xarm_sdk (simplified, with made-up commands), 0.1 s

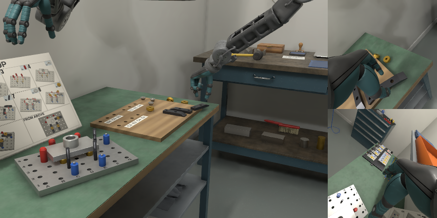R 635 -48 371, 0 0 -100, 100 0 0, 96, tips 15 -12 123, 21 106 124, 4 106 125, -13 107 122. L -17 207 75, 1 1 -100, 39 92 2, 23, tips 15 -20 124, 15 -73 125, 6 -43 74, -10 -40 66. Base. Camera 1303 565 471, -88 -35 -32, -38 93 1
right.set_servo_cartesian([634.7, -48.0, 371.0, 180.0, 0.1, 90.0])
right.set_gripper_position(850)
right.move_thumb(14.9, -12.0, 123.1)
right.move_index(21.1, 105.7, 124.2)
right.move_middle(4.0, 106.3, 125.3)
right.move_ring(-12.5, 106.7, 121.6)
left.set_servo_cartesian([-17.1, 206.8, 74.6, 179.1, -0.1, 157.0])
left.set_gripper_position(203)
left.move_thumb(14.9, -20.3, 124.1)
left.move_index(15.2, -73.5, 125.2)
left.move_middle(6.3, -43.1, 73.6)
left.move_ring(-9.9, -40.1, 65.7)
base.move(0.0, 0.0, 0.0)

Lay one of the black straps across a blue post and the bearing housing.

right.set_servo_cartesian([634.4, -47.6, 370.5, 180.0, 0.0, 90.0])
left.set_servo_cartesian([-17.0, 206.8, 67.0, 179.1, -0.3, 157.1])
left.move_thumb(15.2, -20.7, 124.1)
left.move_index(15.1, -72.8, 125.2)
left.move_middle(6.4, -43.0, 73.0)
left.move_ring(-9.9, -40.2, 65.6)
